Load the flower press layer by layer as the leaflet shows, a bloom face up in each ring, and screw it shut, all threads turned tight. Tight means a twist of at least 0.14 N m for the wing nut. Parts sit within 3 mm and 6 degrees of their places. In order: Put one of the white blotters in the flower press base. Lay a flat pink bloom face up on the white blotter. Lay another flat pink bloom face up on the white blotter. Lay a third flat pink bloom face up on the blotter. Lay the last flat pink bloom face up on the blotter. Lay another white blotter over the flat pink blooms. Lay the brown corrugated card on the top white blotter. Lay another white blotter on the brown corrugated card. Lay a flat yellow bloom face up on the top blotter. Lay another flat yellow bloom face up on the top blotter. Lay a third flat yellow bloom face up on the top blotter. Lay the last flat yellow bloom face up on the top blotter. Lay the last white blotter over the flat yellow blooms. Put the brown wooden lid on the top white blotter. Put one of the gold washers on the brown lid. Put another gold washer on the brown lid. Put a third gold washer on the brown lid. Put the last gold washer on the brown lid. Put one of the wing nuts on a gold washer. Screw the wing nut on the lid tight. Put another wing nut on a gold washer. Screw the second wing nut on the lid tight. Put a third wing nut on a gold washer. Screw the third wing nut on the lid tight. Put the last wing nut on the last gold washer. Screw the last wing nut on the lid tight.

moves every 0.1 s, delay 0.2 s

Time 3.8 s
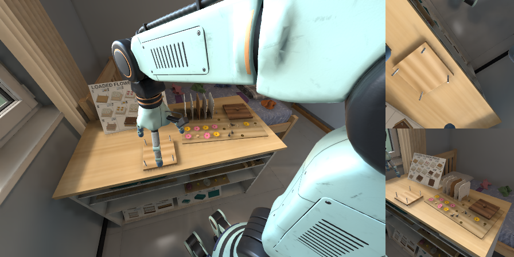C545 R476583323499600501420500440142t500418647i571541647m429541647e542508268

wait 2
R500501500e499497500
Re499494501
Re499491501
Re498489501
Re498486501
R500501500e497485502
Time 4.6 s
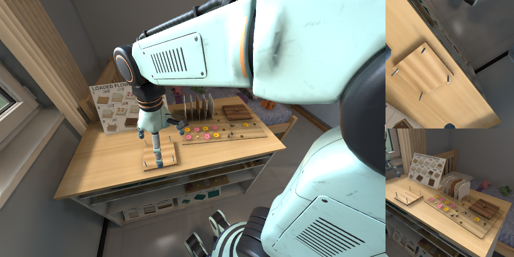C545 R476586323499600501420500440142t500418647i571541647m429541647e542509269

Re497483502
Re496482503
Re496481503
R501501500e496481503
Re495480504
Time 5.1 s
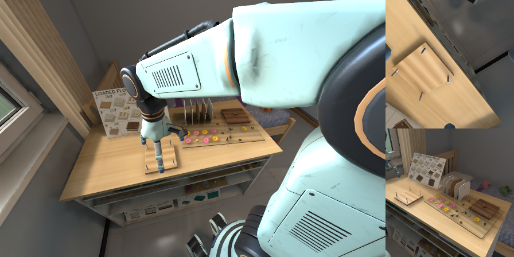C545 R475595324500600501420500440142t500418647i571541647m429541647e539509270

Re494480505
Re494479505
R500500499e493479506
Re493480505
Re494483505
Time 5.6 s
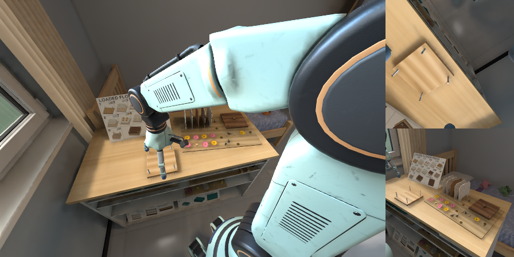C545 R475607324500600501420500440142t500418647i571541647m429541647e536510273

R500499500e494486504
Re496490503
hold
R500499500e498496501
hold
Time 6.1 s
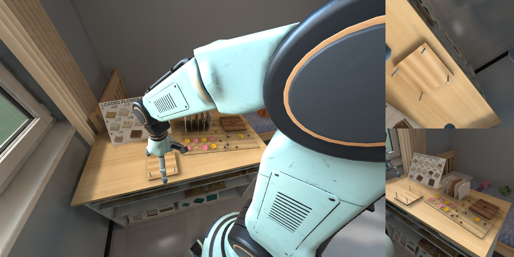C545 R475615324500600501420500440142t500418647i571541647m429541647e533509276

hold
R500501500
hold
hold
B500499498
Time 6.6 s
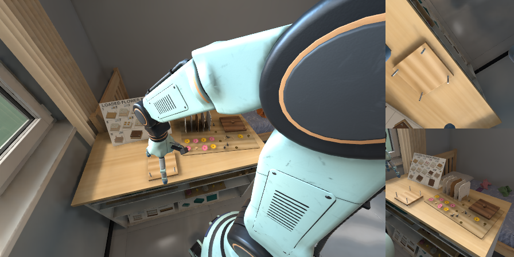C545 R475616324500600500420500440142t500418647i571541647m429541647e532509277

B502495491
B504488479
B506481466
B508475454
B510471447
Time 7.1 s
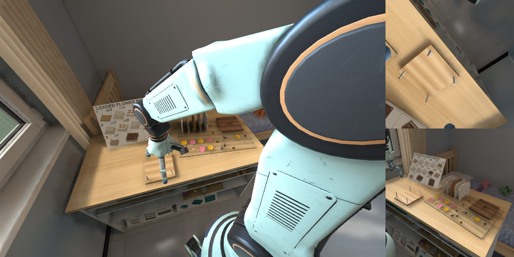C544 R475616325500600501420500440142t500418647i571541647m429541647e532509276

B511468441
B510468441
B510468443
B509471449
B508476456
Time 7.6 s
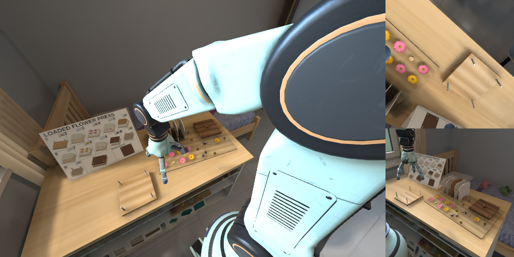C545 R475616324499600500420500440142t500418647i571541647m429541647e531509274

B506482466
B504488478
B501495491
hold
hold
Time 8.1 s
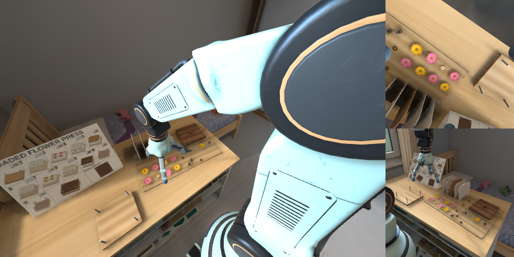C545 R475616324499600500420500440142t500418647i571541647m429541647e532509276

hold
hold
hold
hold
hold
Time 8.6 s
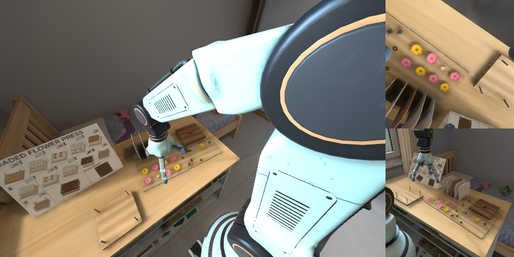C545 R475616324500600501420500440142t500418647i571541647m429541647e532509276

R500495500t500512500i490494500m510494500
R499490502
R493492506t500510499i491495499m509495499
R487498511501501500500t500507499i491495499m509495499
R482505516501501501500t500506500i490495500m510495500
R478509519502501502500t500505500i489494500m510494500
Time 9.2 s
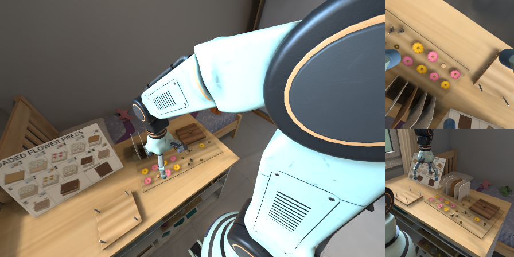C545 R473613326499600501420500440124t500430647i560535647m440535647e532509277

R476510520503501502500t500506500i489494500m511494500
R476511520503502502500t500507500i490494500m510494500
R476511521502502502500t500508500i490494500m510494500
R476512522502502502500t500509500i490494500m510494500
R475512522503501502500t500509500i490494500m510494500
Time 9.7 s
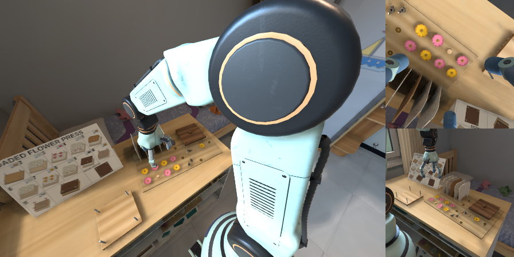C545 R461617336497600504419500442093t500440646i545526647m455526647e522512285

R475511522503501502500t500509500i490494500m510494500
R475511521503502502500t500511500i490494500m510494500
R476512521503502502500t500512500i490494500m511494500
R475512522503501502500t500512500i490494500m511494500
R475511522503501502500t500512500i495497500m505497500
